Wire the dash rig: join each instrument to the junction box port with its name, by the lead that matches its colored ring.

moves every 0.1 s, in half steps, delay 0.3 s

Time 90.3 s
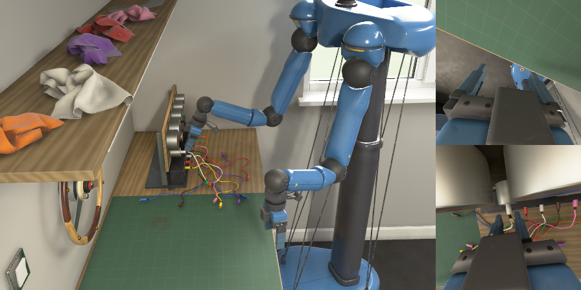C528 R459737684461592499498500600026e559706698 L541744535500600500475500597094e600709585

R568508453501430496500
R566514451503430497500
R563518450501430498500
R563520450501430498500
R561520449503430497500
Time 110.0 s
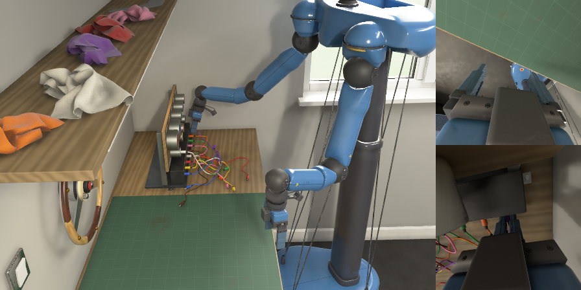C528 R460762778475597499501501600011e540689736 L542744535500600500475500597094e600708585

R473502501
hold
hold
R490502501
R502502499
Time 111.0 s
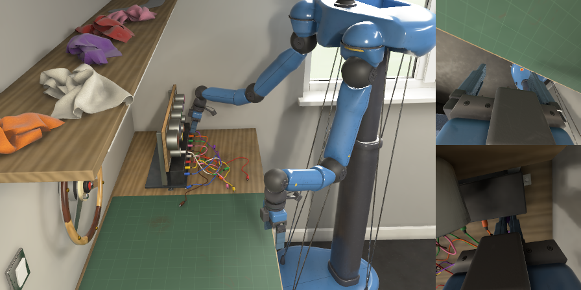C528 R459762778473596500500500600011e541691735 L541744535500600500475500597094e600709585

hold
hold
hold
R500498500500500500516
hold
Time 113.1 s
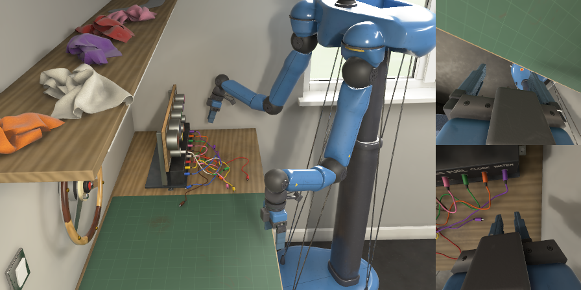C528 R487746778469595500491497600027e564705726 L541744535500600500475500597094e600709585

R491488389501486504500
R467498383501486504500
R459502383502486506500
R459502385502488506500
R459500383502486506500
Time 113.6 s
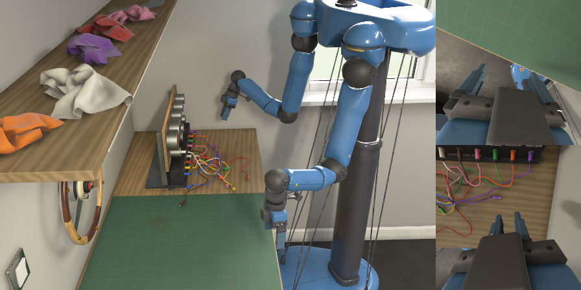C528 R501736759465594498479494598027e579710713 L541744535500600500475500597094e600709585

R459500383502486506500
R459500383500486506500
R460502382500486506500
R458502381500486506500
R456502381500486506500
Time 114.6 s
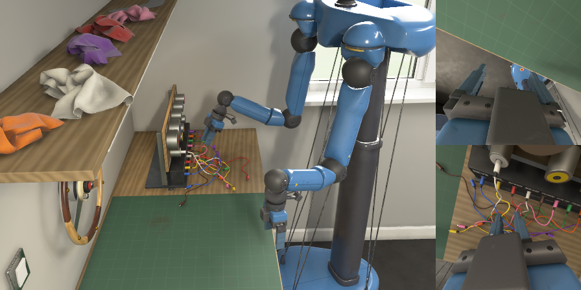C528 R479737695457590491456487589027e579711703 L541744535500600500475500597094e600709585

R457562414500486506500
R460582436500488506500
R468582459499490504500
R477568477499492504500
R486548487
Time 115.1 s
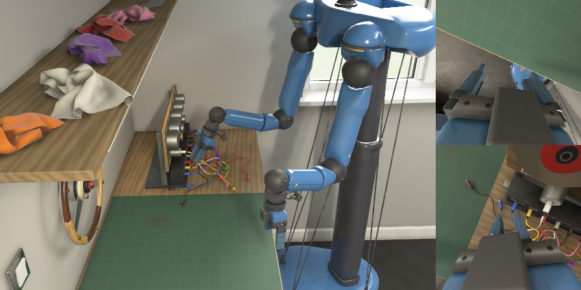C528 R467745666453587486446484583027e569709697 L541744535500600500475500597094e600709585

R492528494
R495514497500498500500
hold
hold
hold
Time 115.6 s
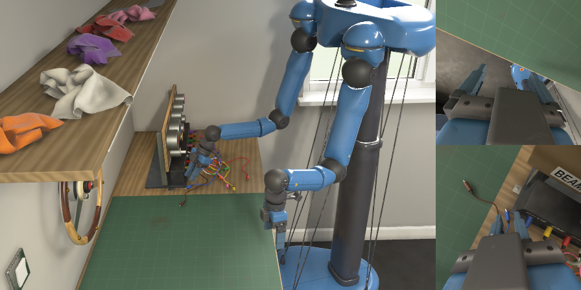C528 R461761659452586484442483580027e565708695 L541744535500600500475500597094e600709585

R501516502500498500492
R502534501
R502540501500498500500
R500536500
R500524500
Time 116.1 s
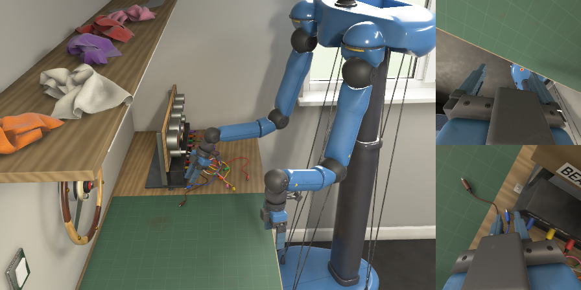C528 R461765659452586483441483579027e564707695 L541744535500600500475500597094e600709585

R500510500
R500502500
hold
hold
R500500500500500500481
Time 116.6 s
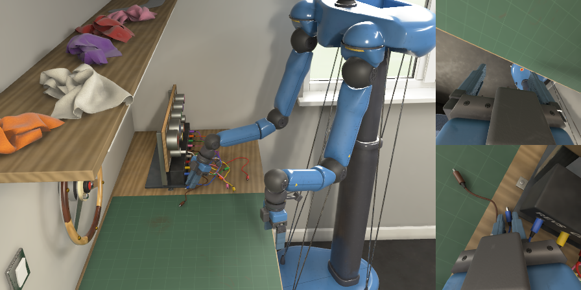C528 R461772659452586483440483578019e564707695 L541744535500600500475500597094e600709585

hold
hold
hold
hold
hold
hold
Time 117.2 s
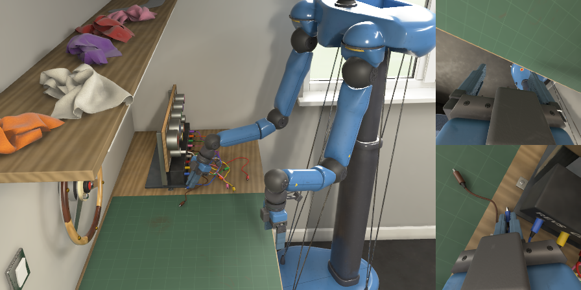C528 R461772659452586483440483578011e564707695 L541744535500600500475500597094e600709585

hold
R504482501
R509462502500502500500
R515440500498508499500
R519422501497514497500
R524404504495518497500
R532396510495522497500
R540398518495524497500
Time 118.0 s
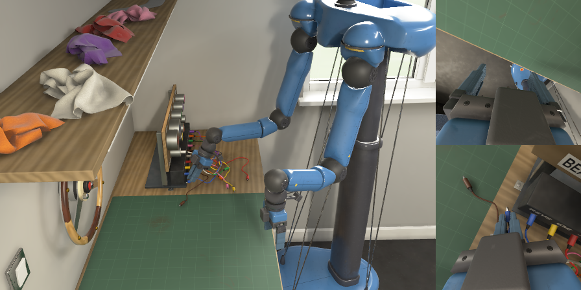C528 R463762659452586484443484581011e566708695 L541744535500600500475500597094e600709585

R544400526495526497500
R547404537495526495500
R546408548493526496500
R532418566493526498500
R512430584495524497500
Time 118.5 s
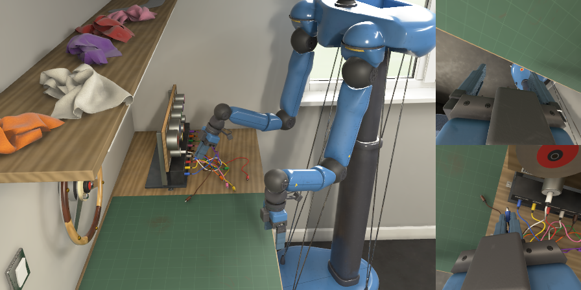C528 R474734664451587490462489592011e572710697 L541744535500600500475500597094e600709585

R488446596495524497500
R468462599494526500500
R447484590494526500500
R437502573496522499500
R436514540498516499500
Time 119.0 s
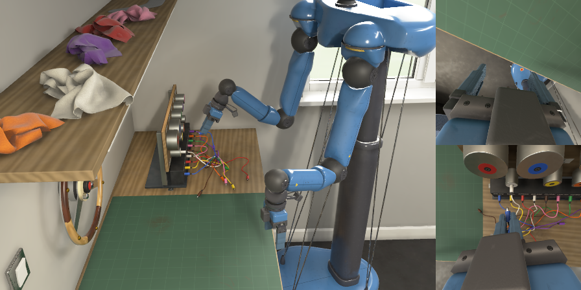C528 R477714686452587496485496599011e571709700 L541744535500600500475500597094e600709585

R443520511498510501500
R461514500
R477504500
hold
R498498499
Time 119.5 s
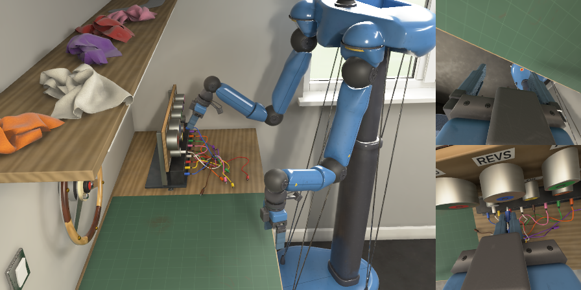C528 R461717698452588500500500600011e559706702 L541744535500600500475500597094e600709585

hold
R500498500
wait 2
R496500499
R489500499
R485498500
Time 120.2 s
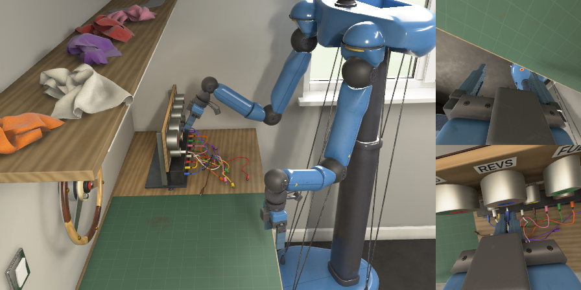C528 R459717698452587500500500600011e557705702 L541744535500600500475500597094e600709585

R485498500
R490498501
hold
hold
hold
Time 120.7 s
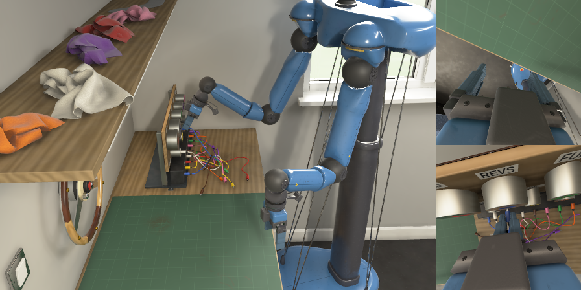C528 R457717698452588500500500600011e555704702 L541744535500600500475500597094e600709585

R486500502
R478500502
R469498500
R463498502
R467498500
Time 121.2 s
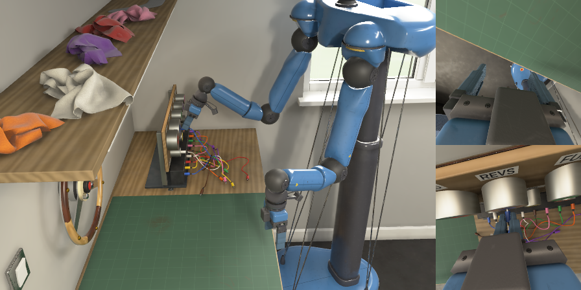C528 R456717698453588500500500600011e554704702 L542744535500600500475500597094e600709585

hold
hold
hold
R492500500
R504500501
R506500498
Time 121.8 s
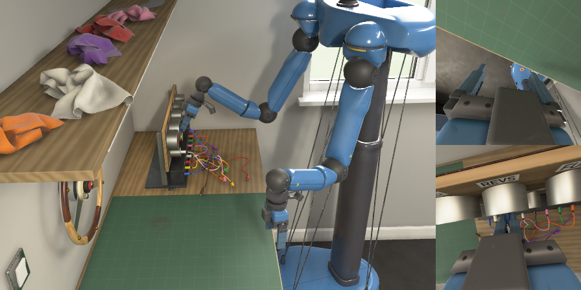C528 R454717698454589500501500600011e551703702 L542744535500600500475500597094e600709585

hold
R504500499
hold
R502498499500500500500 B500500500
hold
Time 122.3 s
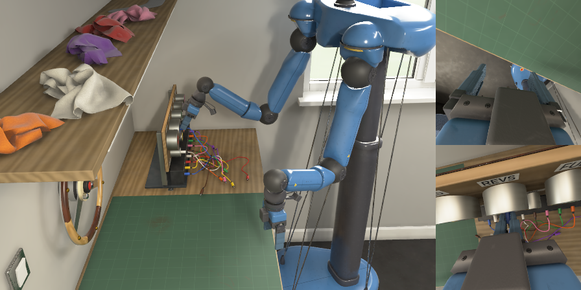C528 R454717698452588500501500600011e553704702 L541744535500600500475500597094e599709585

hold
hold
R502498499500500500516
hold
hold
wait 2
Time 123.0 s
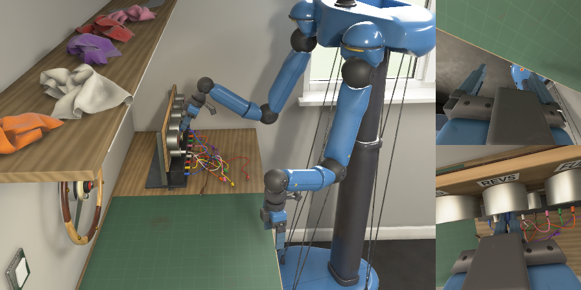C528 R454717698451587500501500600011e553704702 L541744535500600500475500597094e599709585

hold
hold
R513490501
R529476499500498500500
R549468491499486498500
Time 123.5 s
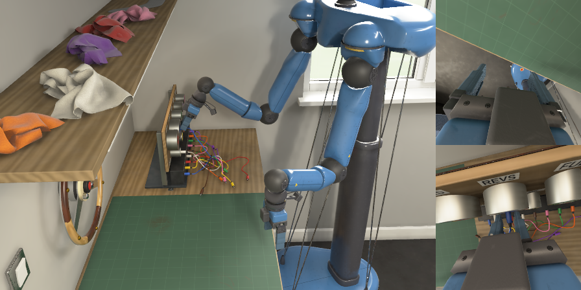C528 R455717698451587500501500600027e553704702 L541744535500600500475500597094e599709585

R567466480499470498500
R583482468501452498500
R592502455501438496500
R587526446501434496500
R580546442501432496500
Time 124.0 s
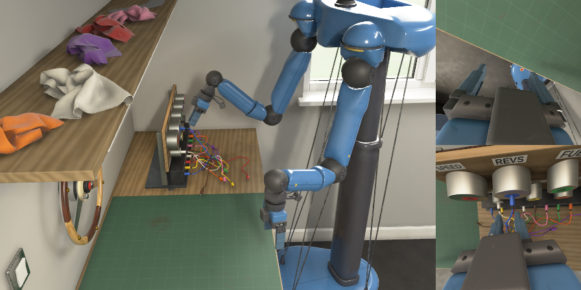C528 R467710695452588492484500599027e558706702 L541744535500600500475500597094e599709585

R571560440501430496500
R565566439503432497500
R563570440503432497500
R561572442503432497500
R555578450501434498500
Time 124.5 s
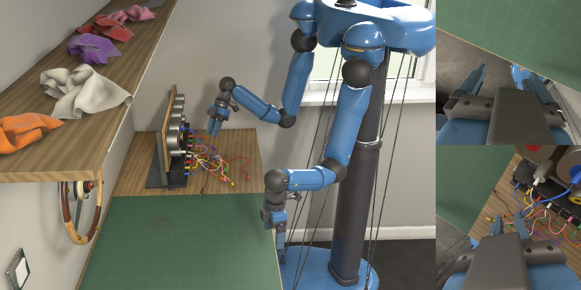C528 R489721680469589468428500570027e574710703 L541744535500600500475500597094e599709585

R548588456502434499500
R538592465504434499500
R532594473504436499500
R522582482502446501500
R515566488502460501500
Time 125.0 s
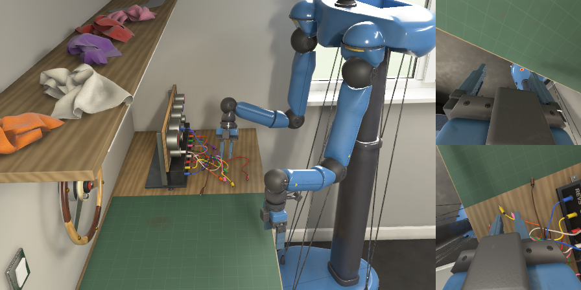C528 R503741666492591459402500519027e583711703 L541744535500600500475500597094e599709585

R511544493502476501500
R507526496500488500500
R504512499500496500500
hold
hold
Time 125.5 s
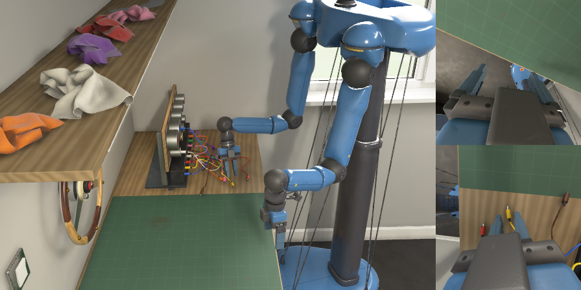C528 R509761661510592462403500474027e581711702 L541744535500600500475500597094e599709585

hold
R500516500509504502500
R501532502516508504500
R502538501514508505500
R500536500507504502500
R500524500
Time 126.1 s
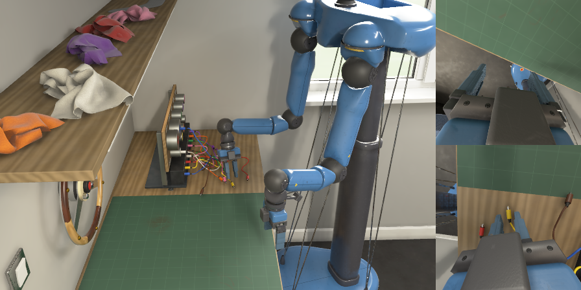C528 R510764661510593465404500473027e581711702 L541744535500600500475500597094e599709585

R500510500
R500504500
hold
hold
hold
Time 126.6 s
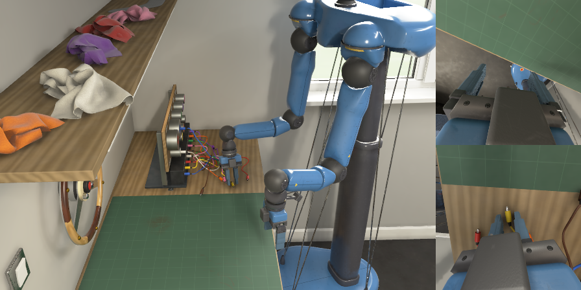C528 R510772661507595471403500477027e582711701 L541744535500600500475500597094e599709585

hold
R500498500500500500473
hold
R500500500
hold
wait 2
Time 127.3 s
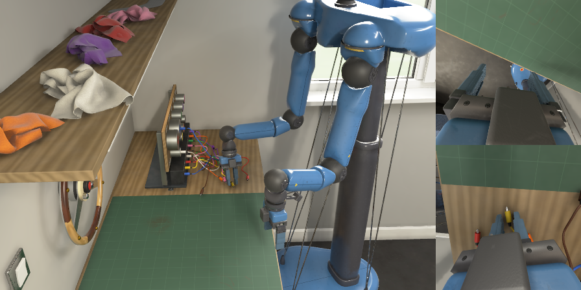C528 R510772661507595471403500477017e582711701 L541744535500600500475500597094e599709585

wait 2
R500480500500502500500
R500458500500506500500
R505438497500514500500
R515424488500522500500
R537426469498532499500
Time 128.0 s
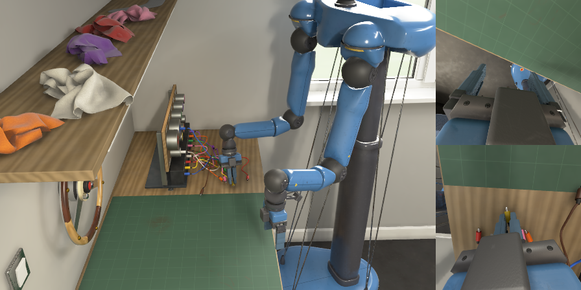C528 R510769661507595470402500478011e582711701 L541744535500600500475500597094e599709585

R559438451498538499500
R577458455498540499500
R581476477496542499500
R554478533496542501500
R521470588496542501500
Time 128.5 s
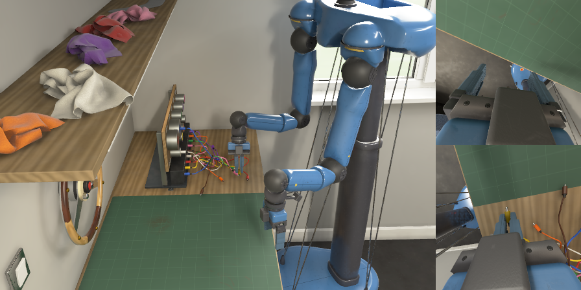C528 R520751653498595469400500506011e590711704 L541744535500600500475500597094e599709585

R499468612498542499500
R487472613498542501500
R475472610501544502500
R463472609500544500500
R447476605500544500500
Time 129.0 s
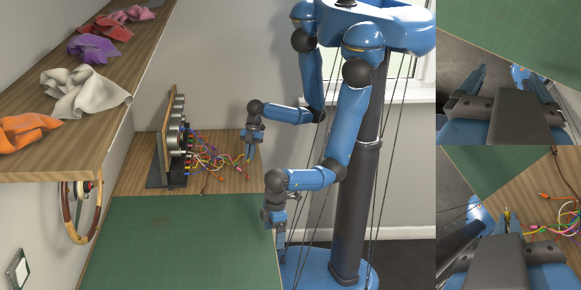C528 R529744667486594469409500541011e610709711 L541744535500600500475500597094e599709585

R431478597501544502500
R415480585501544502500
R403482573501544502500
R394486559501544502500
R389488548499544502500
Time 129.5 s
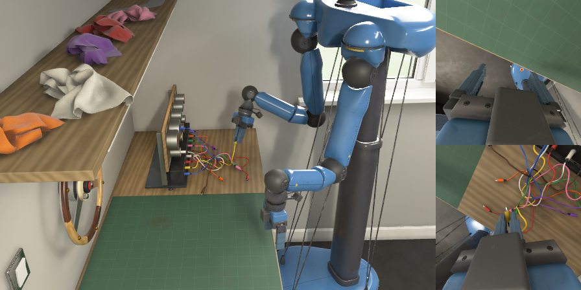C528 R515736698472593477437500578011e607710702 L541744535500600500475500597094e599709584

R387490540499544504500
R388496538501544504500
R390504531501542502500
R397512525501536502500
R415520514501526504500
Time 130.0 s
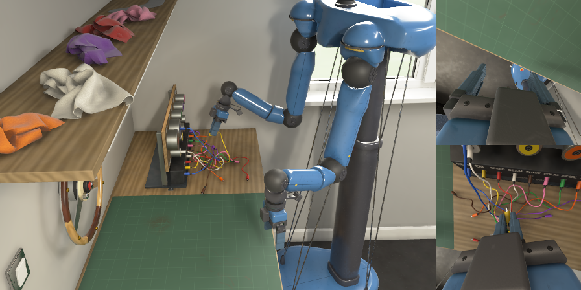C528 R485733712463592490475501597011e581711705 L541744535500600500475500597094e599709585

R435522505501516502500
R459514501
R475504498
R489500499501500502500
hold
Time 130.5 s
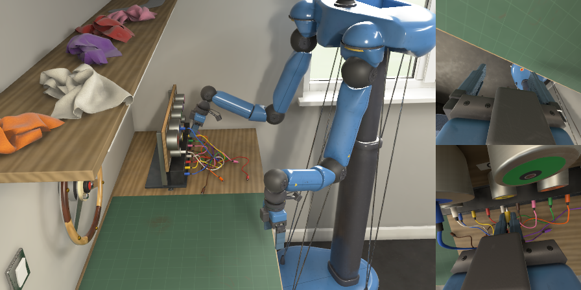C528 R462738717461592500500500600011e561707707 L541744535500600500475500597094e599709585

hold
hold
hold
hold
R496500501
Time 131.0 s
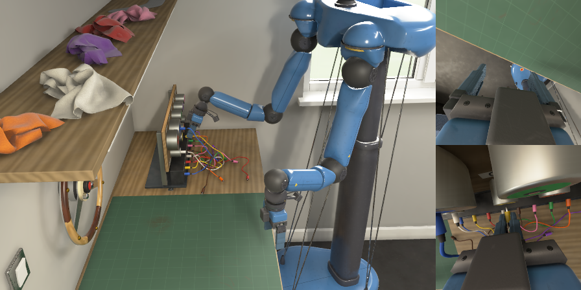C528 R459738717460592500501500600011e559706707 L541744535500600500475500597094e599709585

R490500501
R486500502
R485500500
hold
R492498500
hold
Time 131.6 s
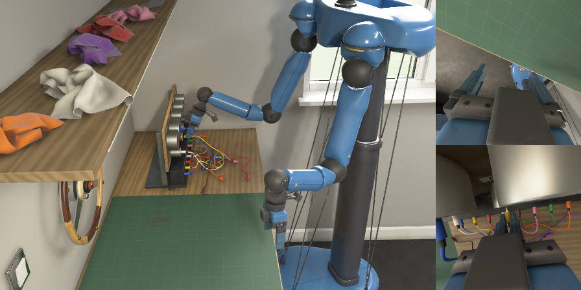C528 R458738717461592500500500600011e557705708 L541744535500600500475500597094e599709585

hold
R486500502
R477500500
R471500499
R465500501
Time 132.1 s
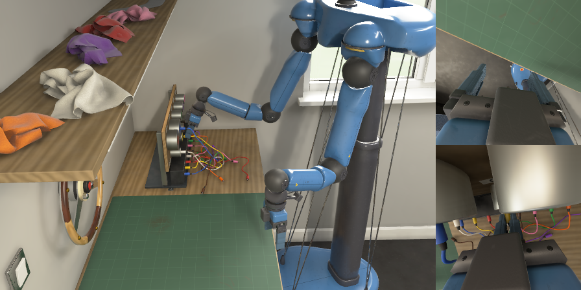C528 R457738717461592500500500600011e556705708 L541744535500600500475500597094e599709585

R469500502
hold
hold
R490498501
R504498501
